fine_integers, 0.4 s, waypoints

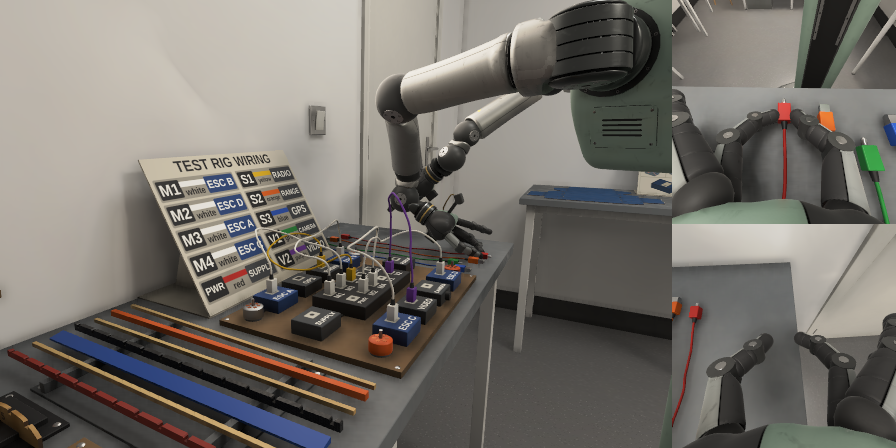R 716 -29 81, 70 24 -67, 37 -93 7, 24, tips 0 -22 145, 23 102 129, 0 20 146, -23 103 129. L 379 14 16, -78 -35 -52, -37 93 -7, 10, tips 0 15 145, 23 -103 129, 0 -13 144, -23 -102 129. Base. Camera -238 940 317, 77 -60 -21, -61 -79 0
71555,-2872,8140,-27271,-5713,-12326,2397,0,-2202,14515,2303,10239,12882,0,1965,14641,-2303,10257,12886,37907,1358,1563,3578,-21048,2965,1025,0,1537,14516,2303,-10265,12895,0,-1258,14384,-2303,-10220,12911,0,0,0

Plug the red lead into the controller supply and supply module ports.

71519,-2663,8172,-27272,-5712,-12325,2385,0,-2207,14508,2303,10243,12877,0,1888,14648,-2303,10217,12881,37679,4111,4694,3956,-22549,2744,0,0,107,13968,2303,-10282,12917,0,392,13616,-2303,-10220,12909,-11,1,-4
